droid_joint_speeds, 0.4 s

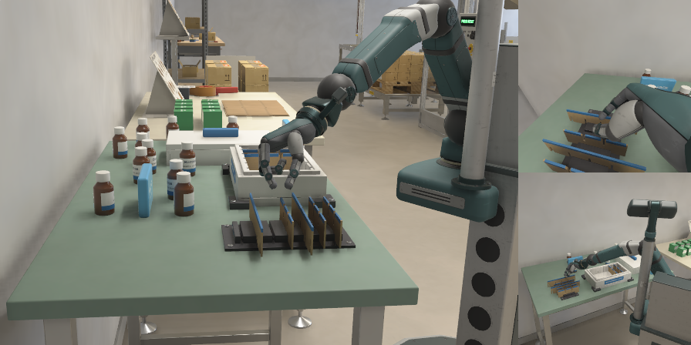R joints -90 30 91 6 56, 21 710 101, -50 43 -75, 66 76 0, 4, tips 16 33 125, 16 61 126, 7 43 74. Torso joints 492. Base. Camera -730 1431 393, 72 -64 -26, -66 -75 2

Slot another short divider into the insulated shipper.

[0.01, 0.00, 0.01, 0.00, 0.00, 0.96, 0.000, 0.000, 0.000, 0.000, 0.000, 0.000, 0.000, 0.000, 0.000, 0.000, 0.118, 0.006, 0.245]
